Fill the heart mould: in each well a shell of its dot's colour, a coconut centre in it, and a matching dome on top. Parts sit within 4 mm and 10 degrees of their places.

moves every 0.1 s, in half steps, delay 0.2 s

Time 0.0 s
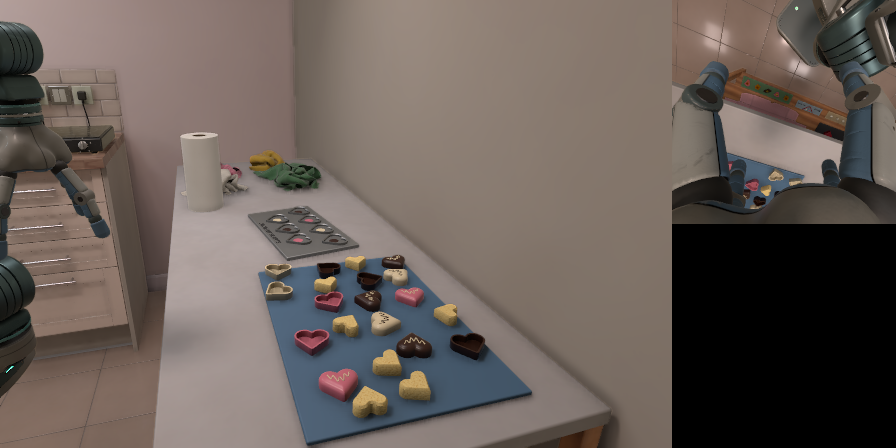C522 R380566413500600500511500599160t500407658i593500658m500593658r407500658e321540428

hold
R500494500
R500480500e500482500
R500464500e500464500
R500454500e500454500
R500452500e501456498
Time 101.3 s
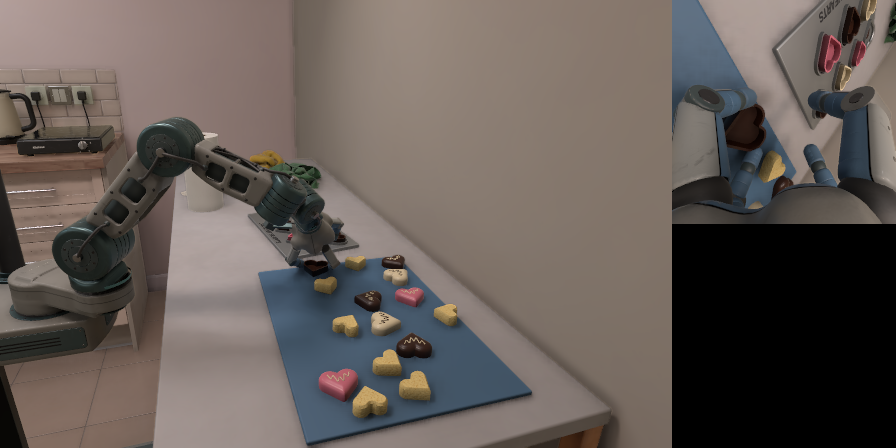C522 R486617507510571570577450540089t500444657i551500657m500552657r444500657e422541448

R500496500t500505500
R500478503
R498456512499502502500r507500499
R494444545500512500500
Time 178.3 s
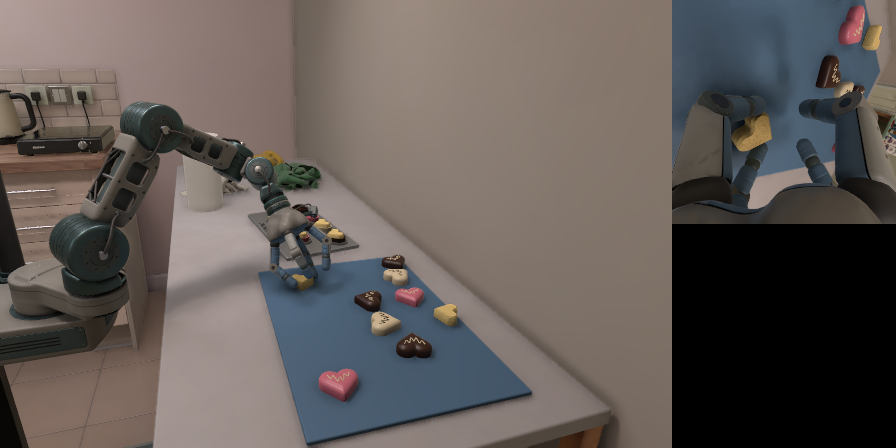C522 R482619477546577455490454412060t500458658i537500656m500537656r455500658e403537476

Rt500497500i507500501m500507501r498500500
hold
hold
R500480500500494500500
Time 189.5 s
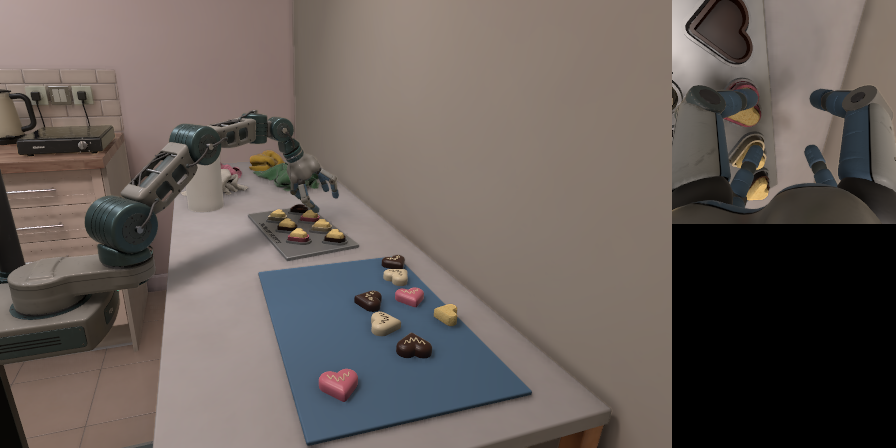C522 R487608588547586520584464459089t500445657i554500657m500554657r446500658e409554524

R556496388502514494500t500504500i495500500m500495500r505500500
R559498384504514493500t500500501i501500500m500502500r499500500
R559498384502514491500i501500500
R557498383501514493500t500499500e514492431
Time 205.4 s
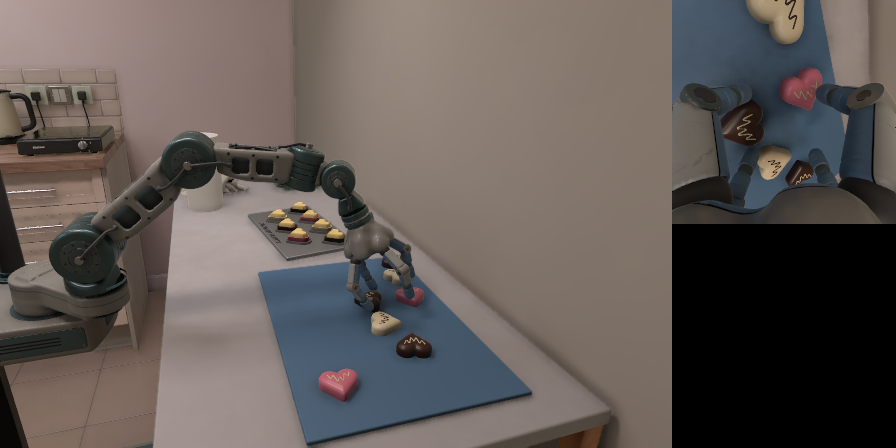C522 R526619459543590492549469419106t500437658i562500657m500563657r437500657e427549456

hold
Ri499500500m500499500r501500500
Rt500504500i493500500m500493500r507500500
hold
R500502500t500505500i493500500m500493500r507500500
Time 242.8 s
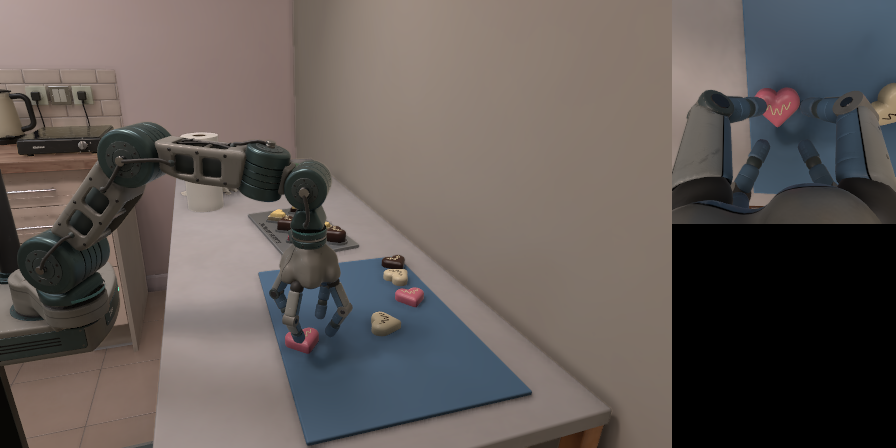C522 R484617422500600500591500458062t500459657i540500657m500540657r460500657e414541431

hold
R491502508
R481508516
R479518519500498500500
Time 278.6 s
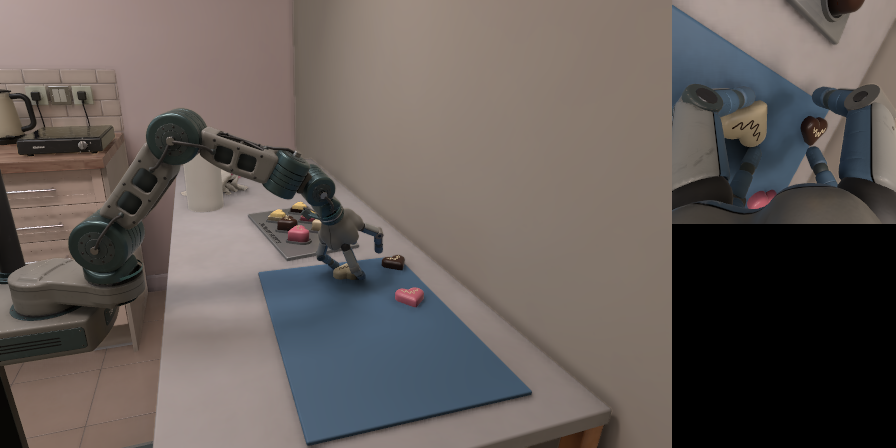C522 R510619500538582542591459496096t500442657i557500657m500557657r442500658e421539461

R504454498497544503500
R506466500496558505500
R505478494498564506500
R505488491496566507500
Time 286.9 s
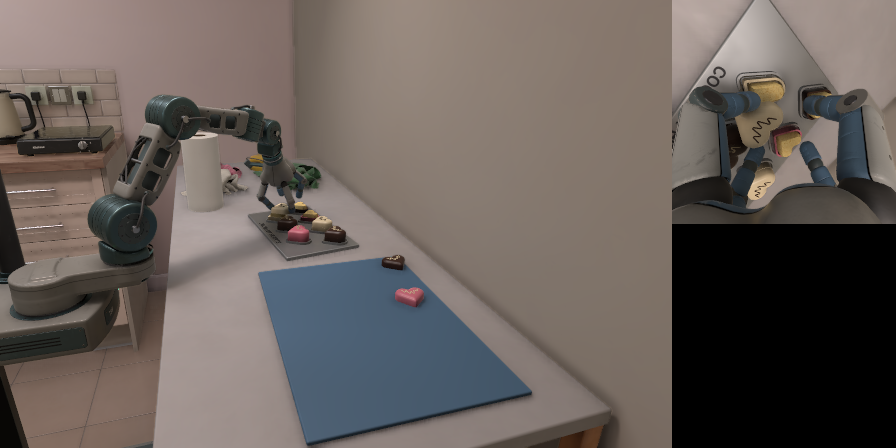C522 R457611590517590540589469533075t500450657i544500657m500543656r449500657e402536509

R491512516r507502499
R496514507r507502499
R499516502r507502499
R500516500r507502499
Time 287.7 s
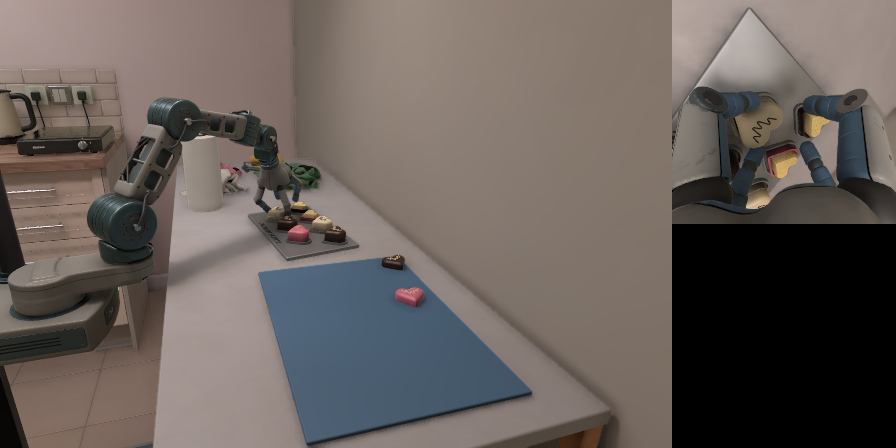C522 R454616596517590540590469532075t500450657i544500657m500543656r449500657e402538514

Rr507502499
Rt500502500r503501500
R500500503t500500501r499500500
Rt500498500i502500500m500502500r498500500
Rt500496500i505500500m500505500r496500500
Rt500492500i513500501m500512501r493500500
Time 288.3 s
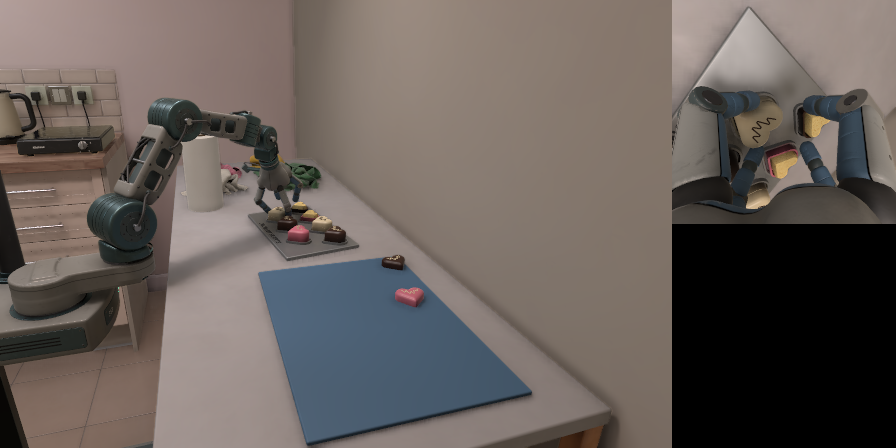C522 R454616596517590540590469532076t500449658i544500657m500543656r448500658e402538514

Rt500492500i512500500m500512501r492500500
Rt500497500r497500500
Rt500501500i504500500
Rr502500500
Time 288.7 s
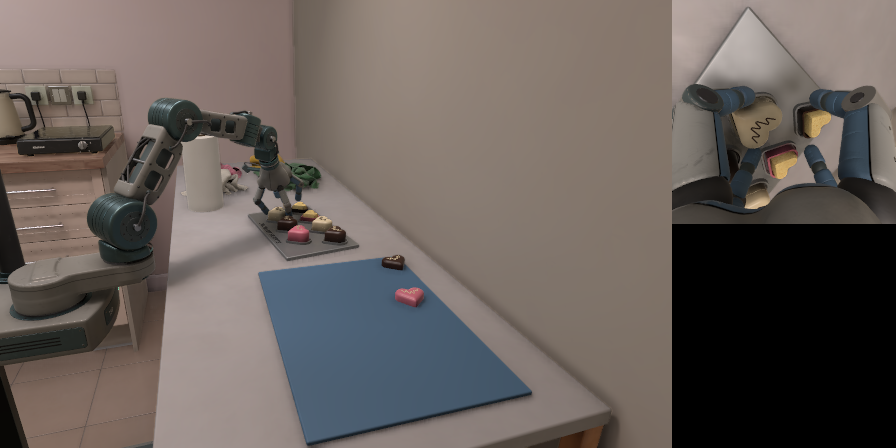C522 R454616596517590540590469532095t500441657i555500657m500554657r441500658e402538515

R500496500
R501478498m500501500r501500500
R506458492502504501500
R524448468503514500500
R543450440504524498500
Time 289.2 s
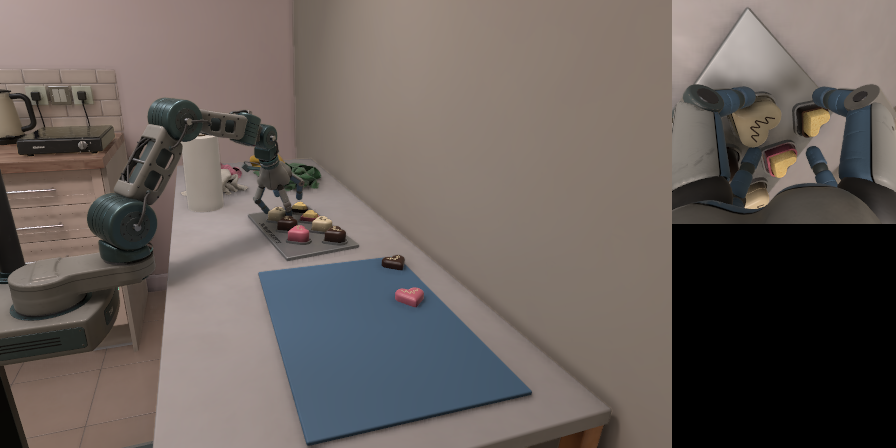C522 R455614596517590540590469532096t500442658i558500657m500557657r442500658e402538514

R560462417505532497500
R570478405505536497500
R574492400505538497500
R573498399505540494500
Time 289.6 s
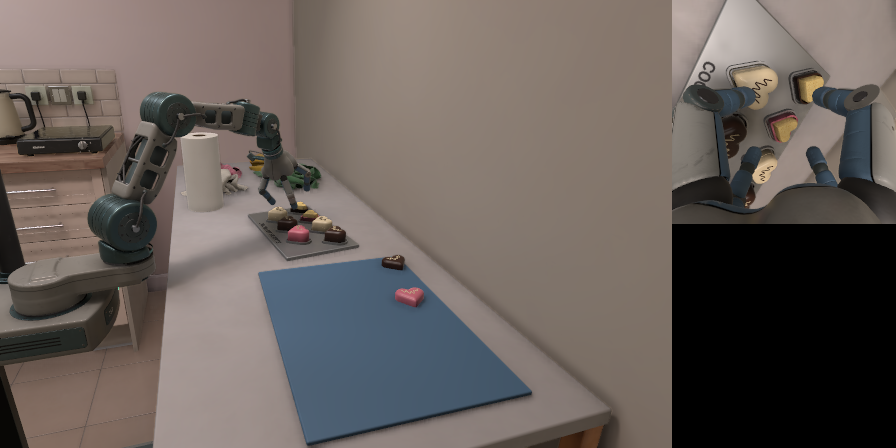C522 R463604586524589540593467517096t500442658i558500658m500557657r442500658e400534506

R572498396505542494500
R571498398505542494500
R571498398502540494500
R571498398502540494500
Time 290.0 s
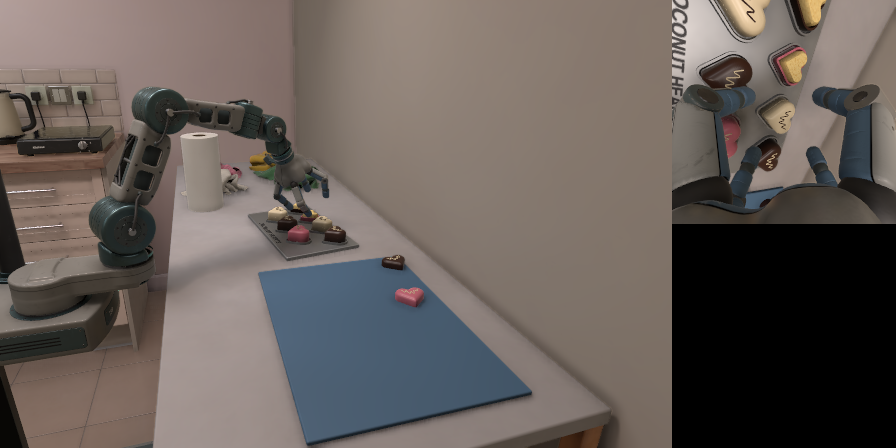C522 R478603564538586534593464488096t500442658i558500658m500557657r442500658e400531496

R570498399504540493500
R569498396502540491500
R569498396502540491500
R568498398502542491500
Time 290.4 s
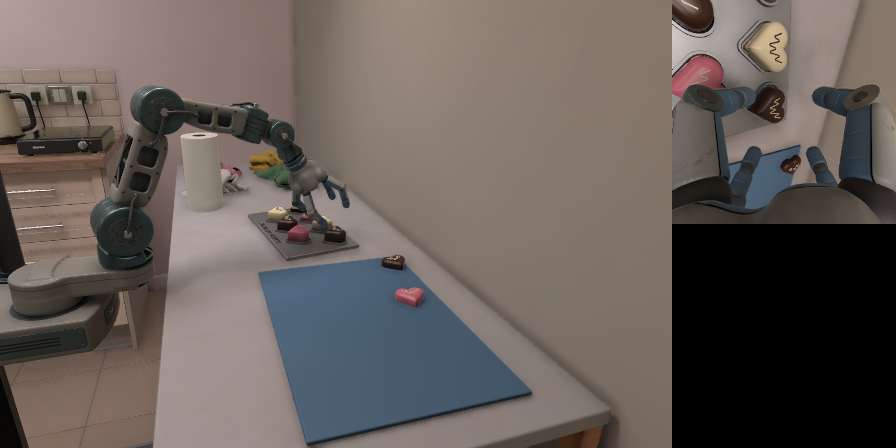C522 R493603543550583524584461461096t500442658i558500658m500557657r442500658e401530490

R568498398501542493500
R568498398499540492500
R568498398499540492500
R567498397499542492500
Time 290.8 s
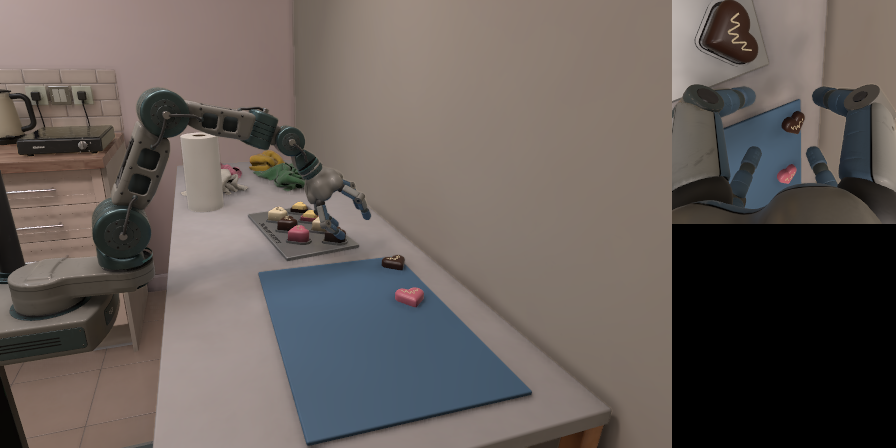C522 R508602520559580509566458438096t500442658i558500658m500557657r442500658e406531487

R567498397498542490500
R568500398498542490500
R568504398498542490500
R565510398496542492500
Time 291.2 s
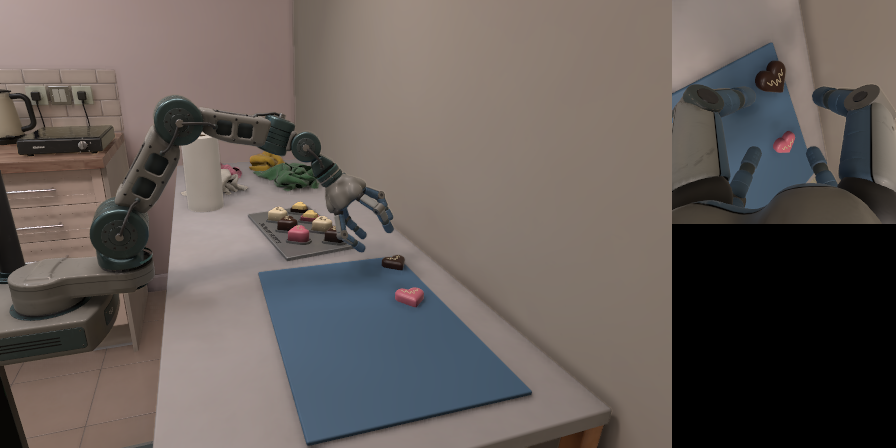C522 R522602498564577490543454422096t500442658i558500658m500557657r442500658e414535487

R559520409496538492500
R551532425496532492500
R534538450497520495500
R519538474497510497500
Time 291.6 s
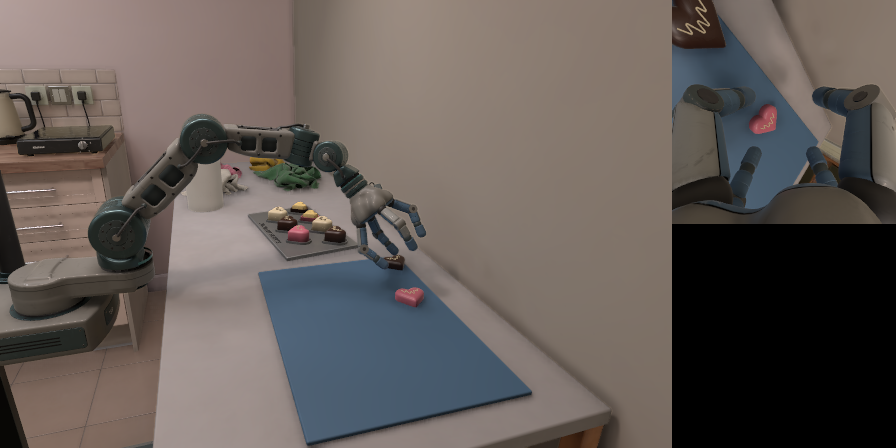C522 R536604477562573470516451414096t500442658i558500658m500557657r442500658e427546487

R506524492497504497500
R500510500498502499500
hold
hold
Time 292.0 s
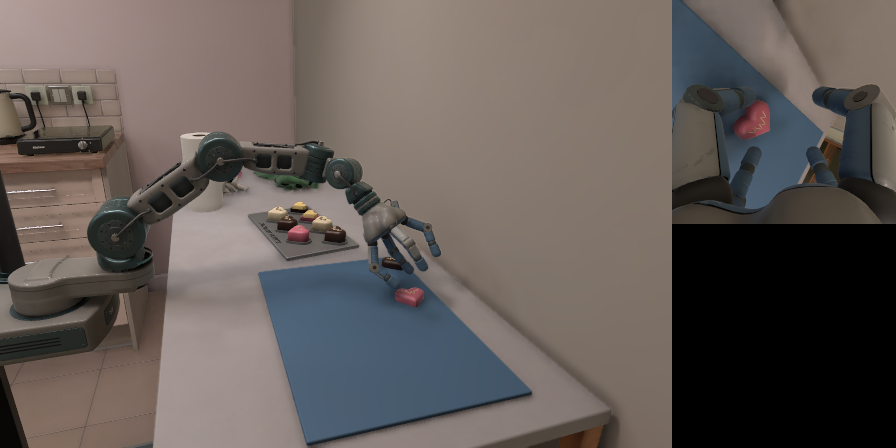C522 R540611469560571463506450414096t500442658i558500658m500557657r442500658e433554488

hold
R509504489
R518508476
R524518465
R523526467
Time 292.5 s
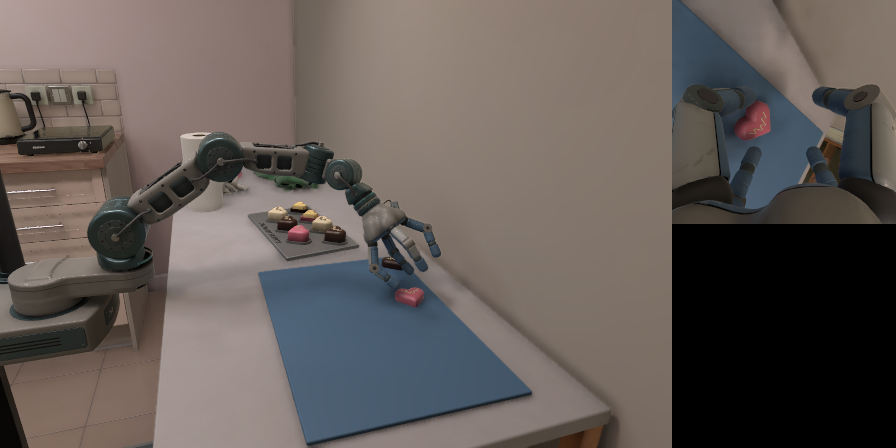C522 R541611469560571462506449414096t500442658i558500658m500557657r442500658e433555488

R514530480501498498500
R505530494
R500518500
hold
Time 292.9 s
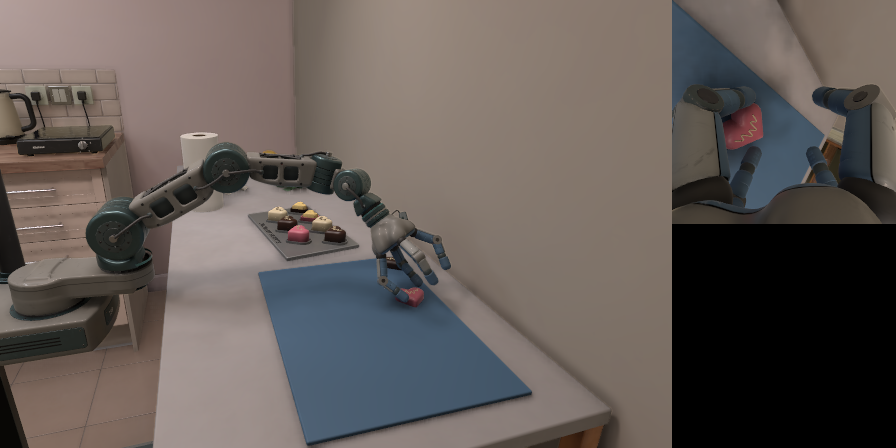C522 R545616463560571463506450414096t500442658i558500658m500557657r442500658e437559484

hold
Rt500501500i499500500m500499500r501500500
Rt500504500i494500500m500494500r506500500
R500502500t500505500i493500500m500493500r507500500
R500502500t500505499i493500499m500493499r507500499
R500502500t500505499i493500499m500493499r507500499
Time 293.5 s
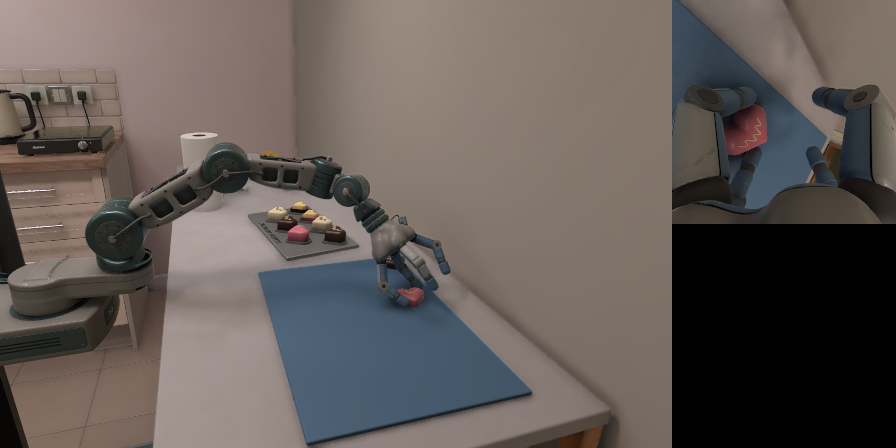C522 R545618463560571463506450414095t500443657i557500658m500557657r443500658e437559484

R500502500t500505499i494500499m500494499r507500499
R500504500t500505500i495500500m500495500
Rt500505500
Rr506500499
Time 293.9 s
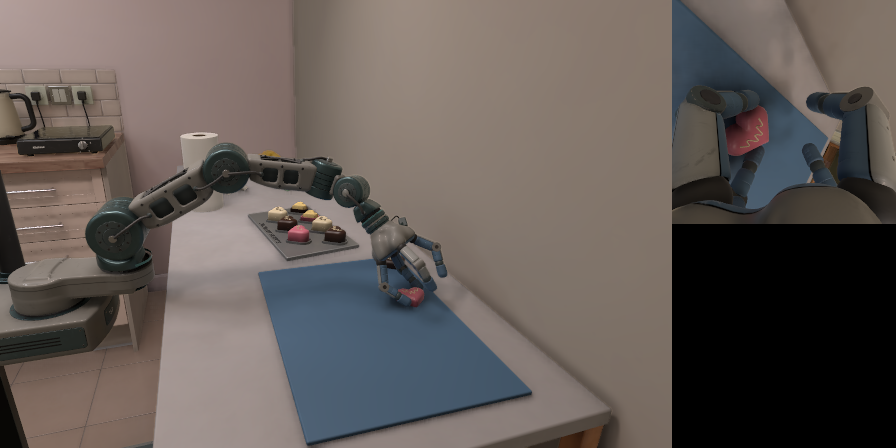C522 R545619463561571463506450414081t500448657i548500657m500547656r449500657e437559484

Rt500504500
Rt500500501i505500500m500505501r501500500
hold
hold
Rt500501499i501500500m500501500
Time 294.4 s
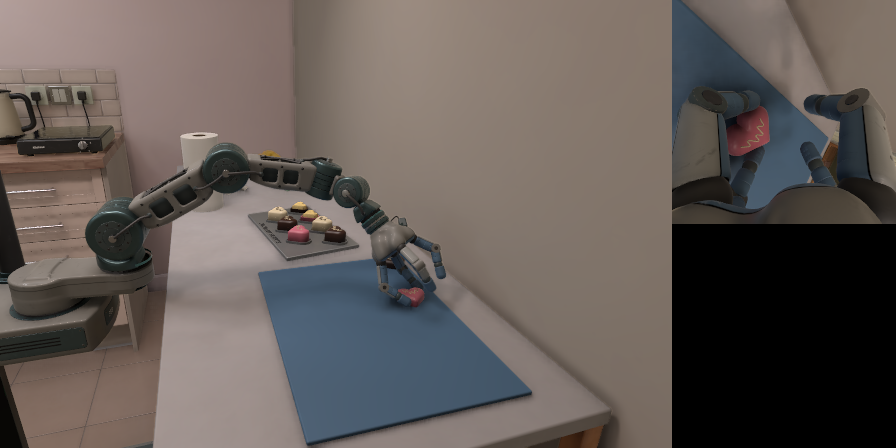C522 R545619463561571463506450414078t500449657i546500657m500545657r449500657e437559484

Rt500504499i496500500m500496499r507500499
Rm500495499r508500499
R502490501t500505499i495500499
R499468502i497500500m500497500
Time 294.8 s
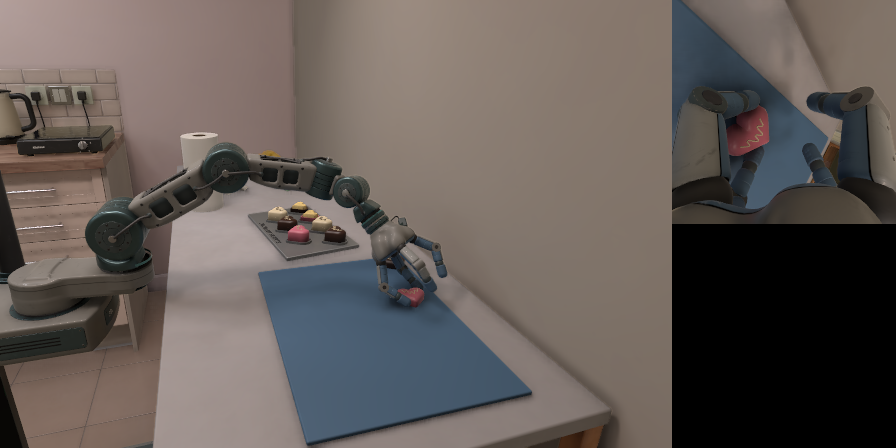C522 R545619463560571463506450414081t500448657i549500657m500548657r448500657e437559484

R485446511500504500500
R461432530500510500500
R433440554499516502500
R410460573499522502500
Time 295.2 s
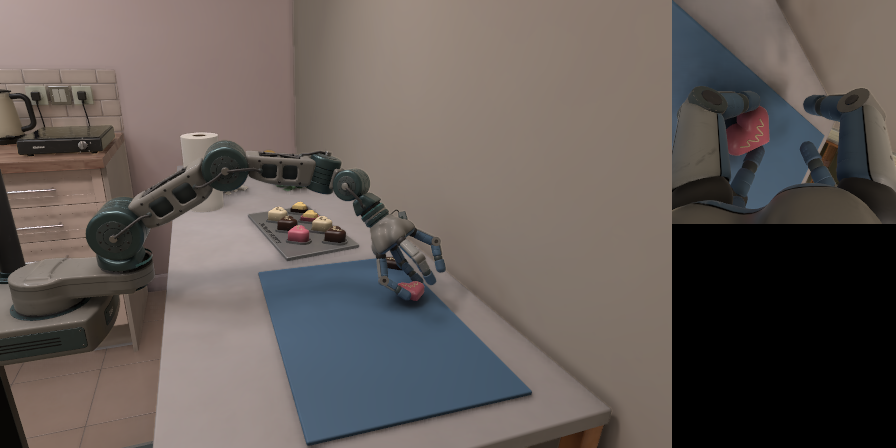C522 R544613463560571463505450413076t500449657i544500657m500544657r449500657e436557485

R397480581500526500500
R393494583500526500500
R397500578499526502500e457484563
R405504572499524502500
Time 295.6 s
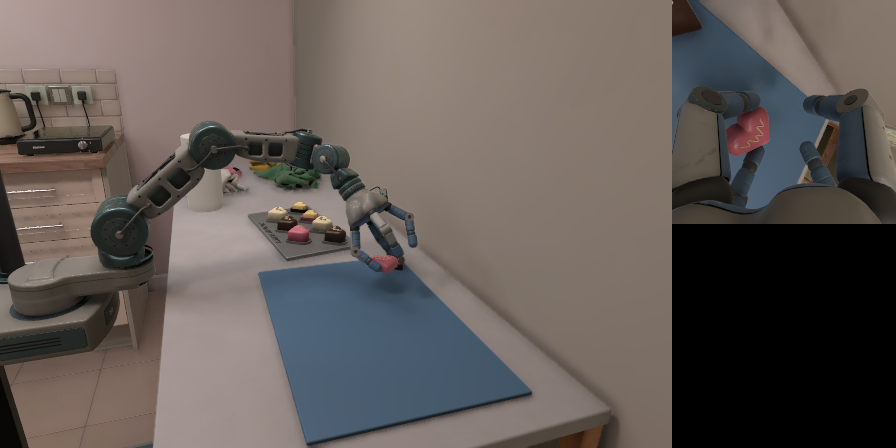C522 R527604476555571455493450413075t500449657i544500657m500543657r449500657e426548496

R424512556499520502500
R445520540499514502500
R469520521499510502500
R488512505
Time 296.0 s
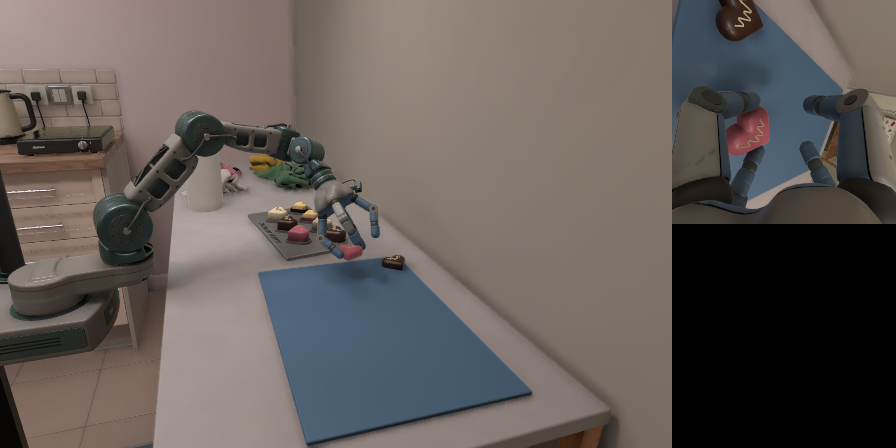C522 R508605491547571447480450416075t500449657i544500657m500543657r449500657e417545507

hold
Rt500504500r507501499
Rr507501499
R500502500r507501499
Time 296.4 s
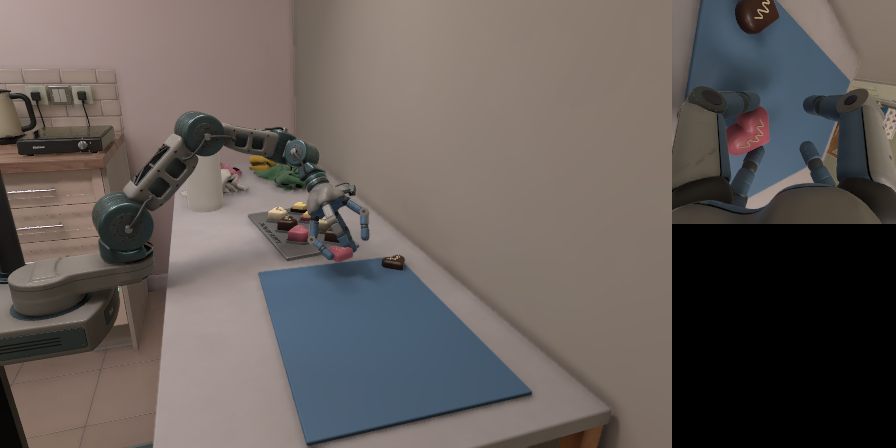C522 R504608493544571445477450417075t500449657i544500657m500543657r449500657e416545510

R499510502r507501500
R499522502r507502499
R502534501r507502499
R502538501r507502499
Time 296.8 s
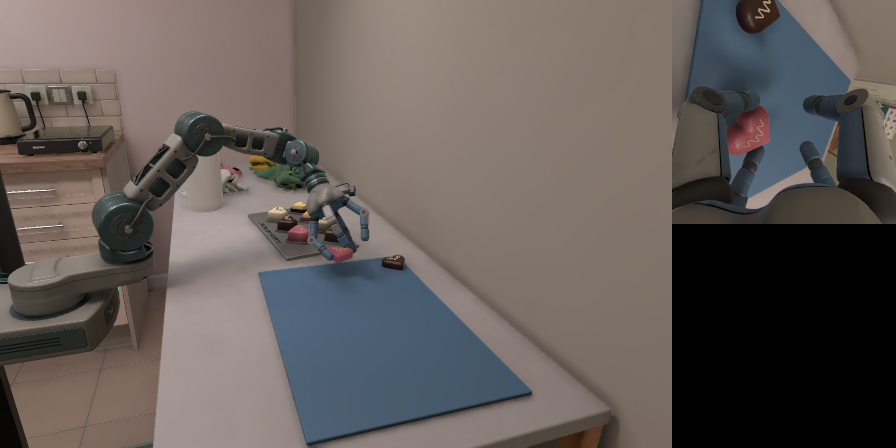C522 R504608494544571445476450417075t500449657i544500657m500543657r449500657e417546510

R500534500r507502499
R500528500501498498500r507502499
R500520500r507502499
R500514500r507502499
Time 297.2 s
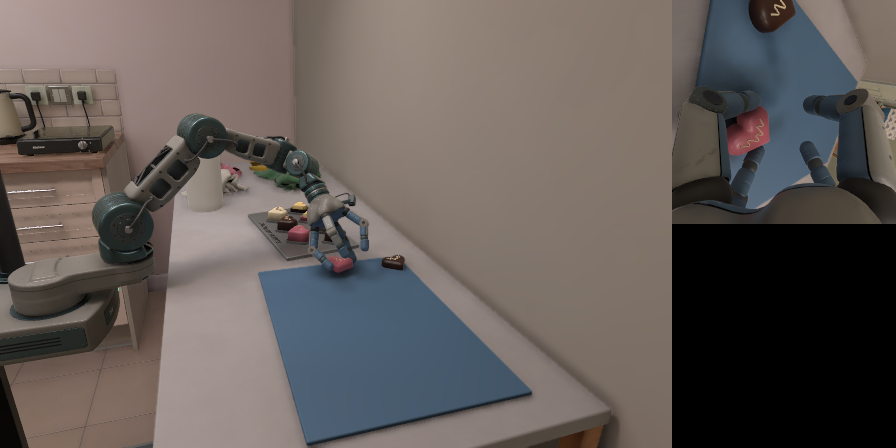C522 R504616494544570445477449417076t500449657i544500657m500543657r449500657e418547511

Rr507502499
Rr507502499
Rr507502499
Rr507502499
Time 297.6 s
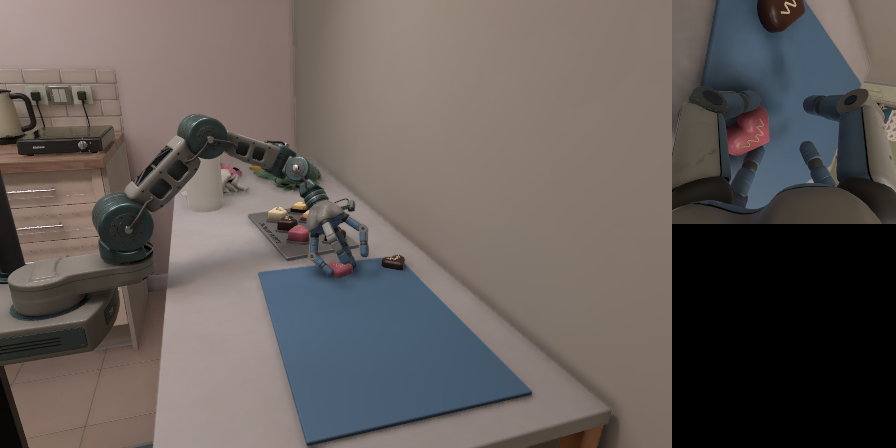C522 R504619494545570445477450417076t500449657i544500657m500543657r449500657e418547511

Rr507502499
Rt500502500r504501500
R500500497t500501500r500500499
Rt500498500i502500500m500502500r498500500
R500498497t500496500i505500500m500505500r496500500
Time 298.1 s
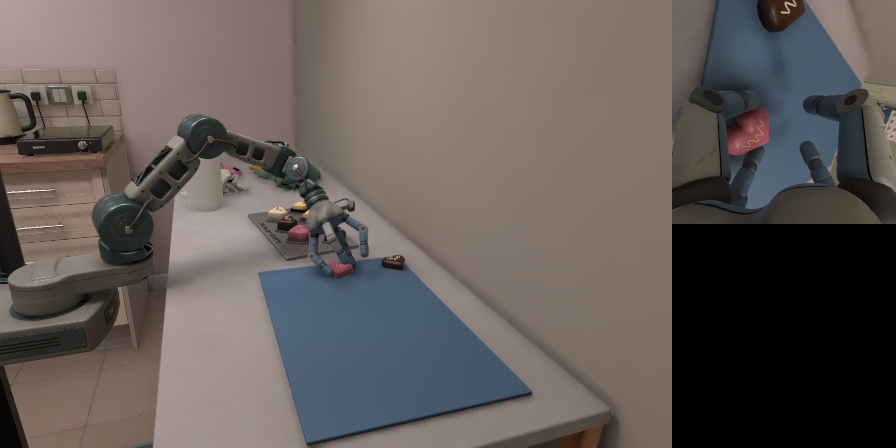C522 R504619494545571445477450417076t500449658i544500657m500543657r448500658e418547510

R501496498t500492500i512500500m500513500r493500500
R500494500t500492500i511500501m500512501r492500500
Rt500497500i509500501r497500500
R500498500r501500500
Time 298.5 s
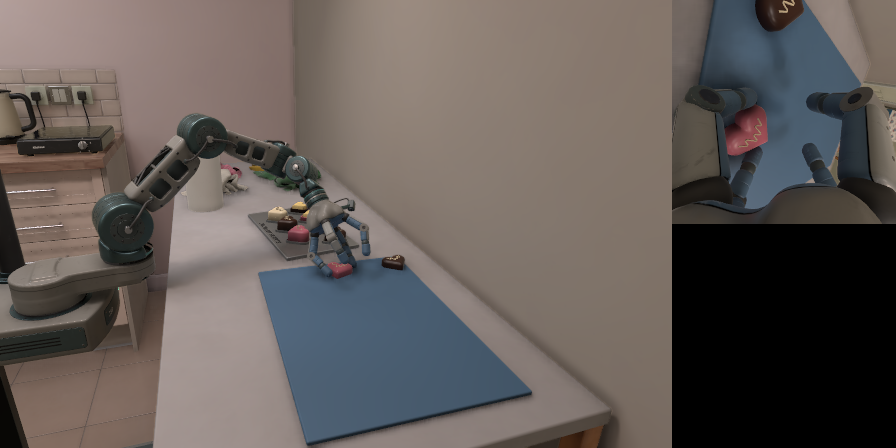C522 R504618493545571445477450417089t500443658i551500657m500551657r443500657e418547510

Rt500502500i502500500m500502500r502500500
hold
hold
R500478500499498502500
R502456501500490503500
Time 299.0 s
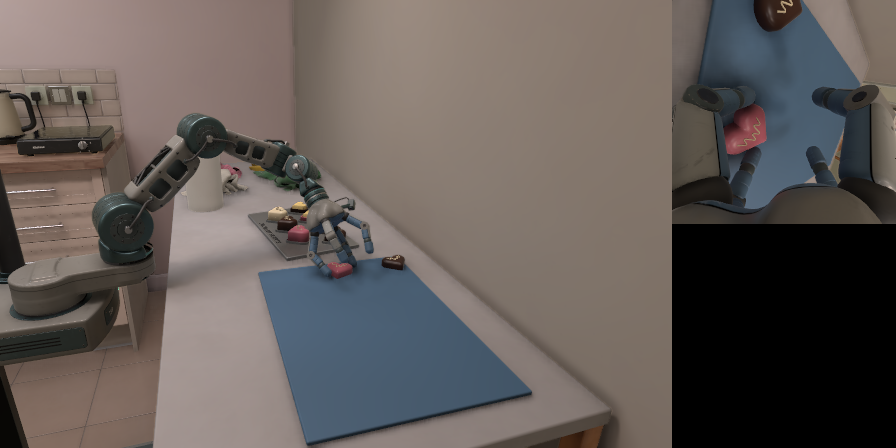C522 R504618493545571445477450417096t500442658i557500658m500557657r442500657e418547510

R502446501502472501500
R502452501503454503500t500495500i506500500m500506500r495500500
R502464504505440504500
R503478505503432505500
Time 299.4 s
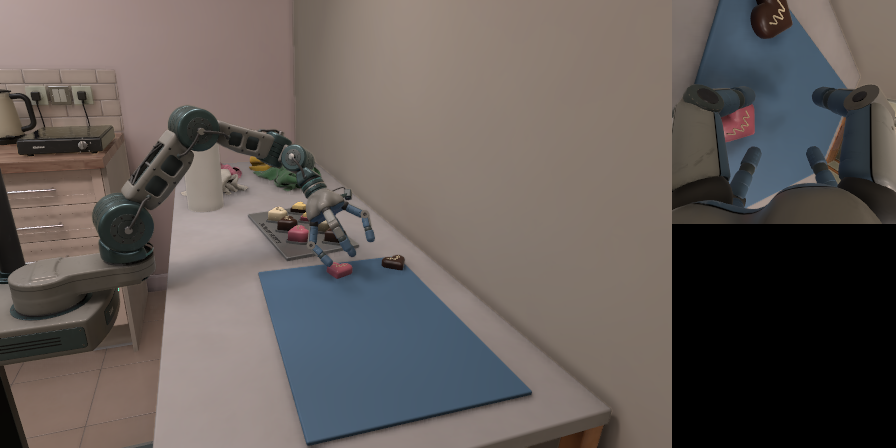C522 R505610494551571452489450414097t500442658i557500658m500558657r442500657e414542507

R501488508503430505500m500502500
R499492507503430505500
R498494509503428505500
R498496509502428507500
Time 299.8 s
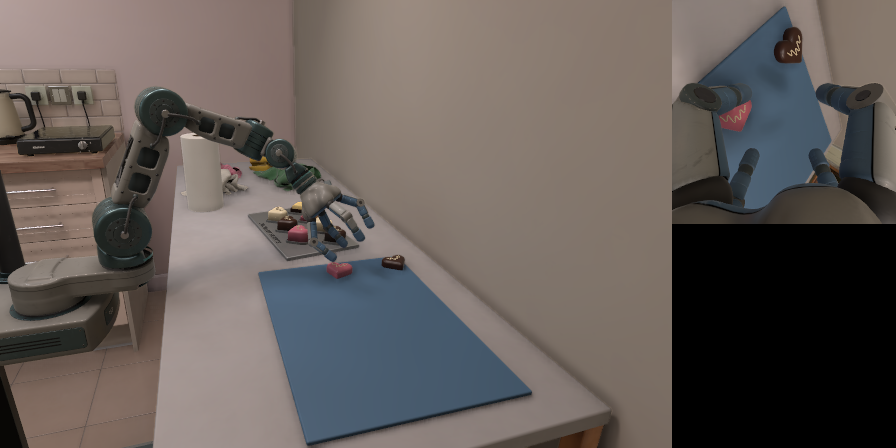C522 R506605496565574481532452418107t500437658i563500658m500563657r438500657e403530489

R497500510502428507500
R497502510500428506500
R495502509500428506500
R494502510499428507500
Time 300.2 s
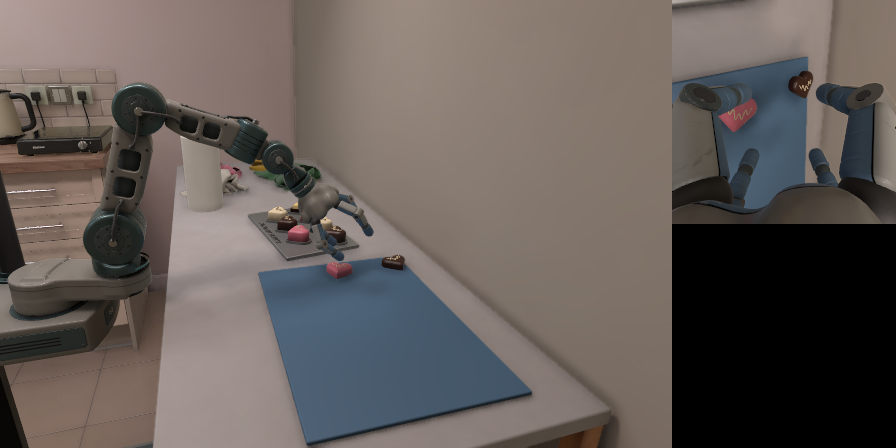C522 R505605499563577514569454445107t500437658i563500658m500563657r437500657e399527473

R491504511498428506500
R491506508499430504500
R489508507499430504500
R488510505496430505500
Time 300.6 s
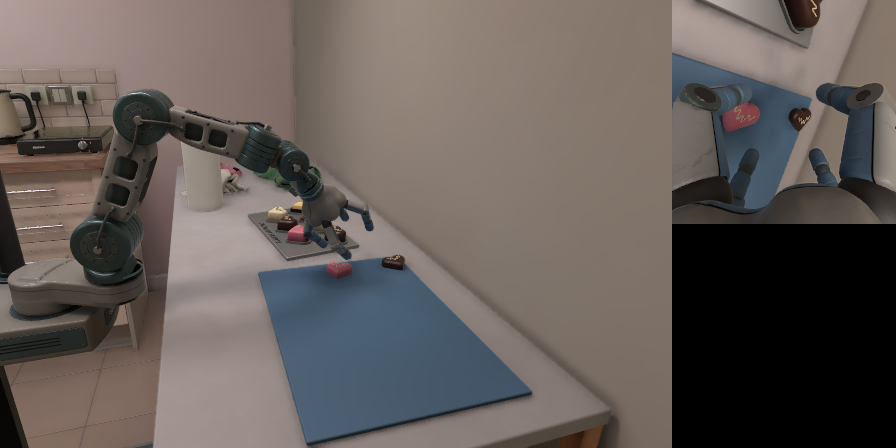C522 R502605503545579541589456487107t500437658i563500658m500563657r437500657e406530462

R488516505496434505500
R489520504497442503500
R491526498499456502500
R494528498499470502500
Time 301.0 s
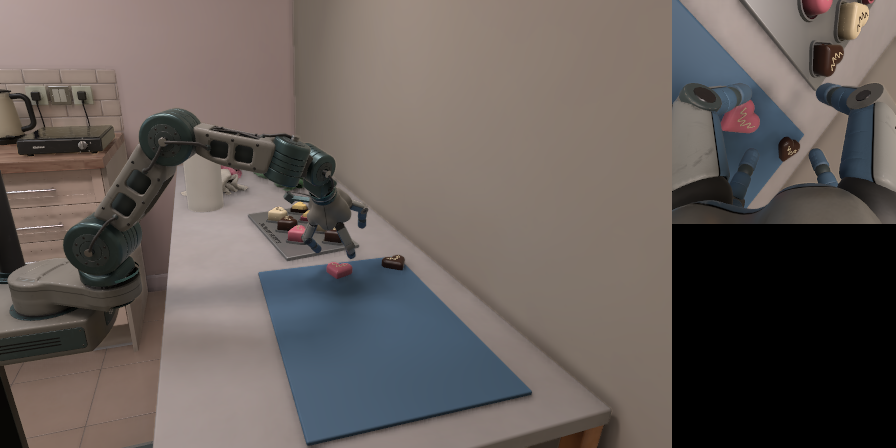C522 R499607505520581554586459530107t500437658i563500658m500563657r437500657e420538456

R496518499499484502500
hold
hold
hold
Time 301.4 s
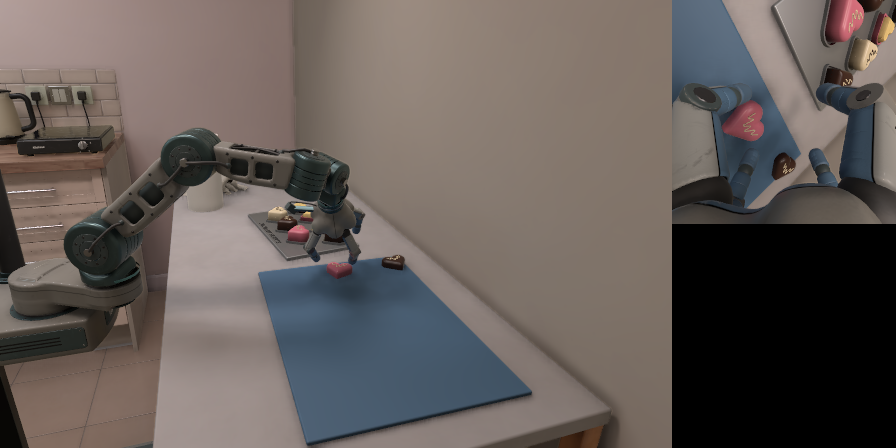C522 R497612504509582556579460547107t500437658i563500658m500563657r437500657e429547454

hold
R509504508
R517510514501500498500
R518524516
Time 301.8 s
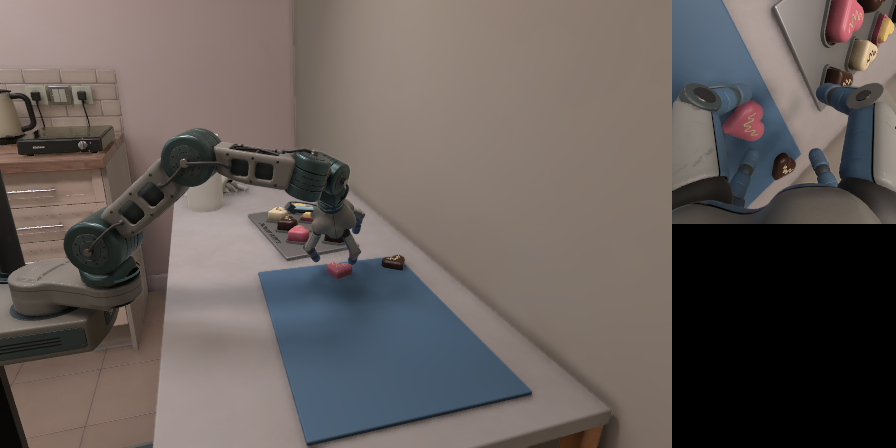C522 R497612504509582556579460546107t500437658i563500658m500563657r437500657e429547454

R515530510
R509530505
R503524503
R500514500
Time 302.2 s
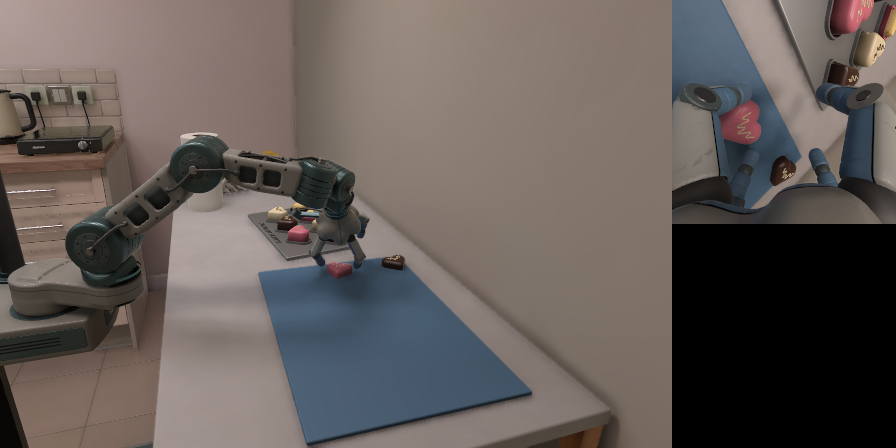C522 R501616507509582557579459546107t500437658i563500658m500563657r437500657e432551456

R498504499
hold
Rt500501500i499500500m500499500r501500500
Rt500504500i494500500m500494500r507500500
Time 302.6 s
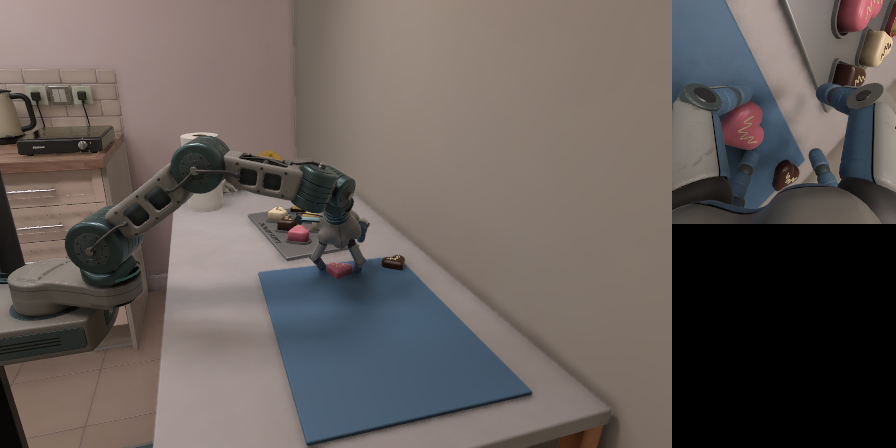C522 R501619507509582557579459546106t500438658i563500658m500563657r437500657e433551456

R502502501t500505500i493500500m500492500r508500500
R502502501t500505500i493500500m500493500r507500500
R500502500t500505500i493500500m500493500r507500500
R500502500t500506499i494500499m500494499r507500499
Rt500506499i494500499m500494499r507500499
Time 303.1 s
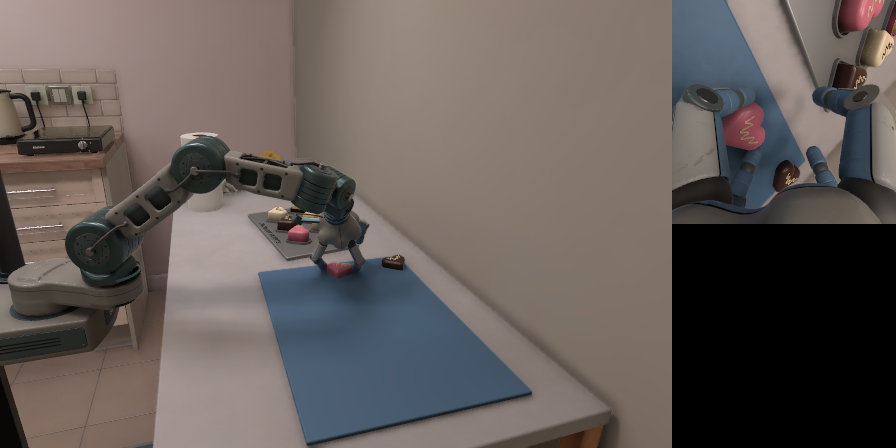C522 R501619507509582557579459546097t500442658i558500658m500557658r443500657e433551456

R502502501r507500499
R500502500t500504500i499500500m500499500r505500500
Rt500503500i502500500m500502500r504500500
Rt500502500r503500500
Ri503500501m500503501r503500500
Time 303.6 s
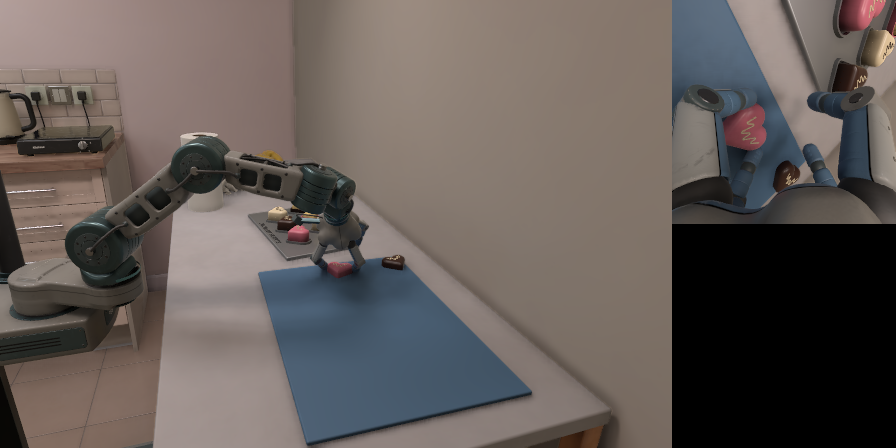C522 R501620507509582557579459546087t500444657i550500657m500550657r445500657e433551456

Rt500501500r502500500
Ri503500500m500503500r501500500
Rt500504500i497500500m500497500r506500500
Ri496500499m500496499r508500499
R500490500t500505500
R499468502i497500500m500497500
R496444520500508500500
